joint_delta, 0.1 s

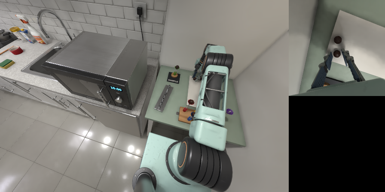R joints 4 75 -10 42 7 61 47, 721 -104 34, 4 -7 -100, -83 -56 0, 38. Torso joints 451. Camera -14 155 723, 51 15 -85, 29 -96 0

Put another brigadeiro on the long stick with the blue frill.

R500500500499500500500487
